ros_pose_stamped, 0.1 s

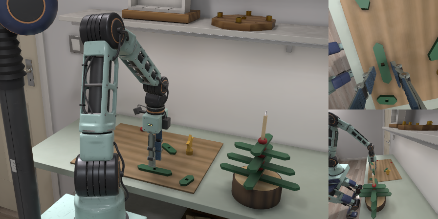R 437 26 64, 0 0 -100, 100 3 0, 44. Base. Camera -661 -467 746, 85 36 -38, 39 -92 2
pose: {position: {x: 0.4372, y: 0.0260, z: 0.0638}, orientation: {x: -0.697, y: -0.718, z: 0.000, w: 0.002}}
gripper: {position: 0.0439}
base: {forward: 0.0000, left: 0.0000, turn_left: 0.000}

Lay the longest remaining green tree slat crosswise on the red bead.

pose: {position: {x: 0.4372, y: 0.0260, z: 0.0628}, orientation: {x: -0.696, y: -0.718, z: 0.000, w: 0.001}}
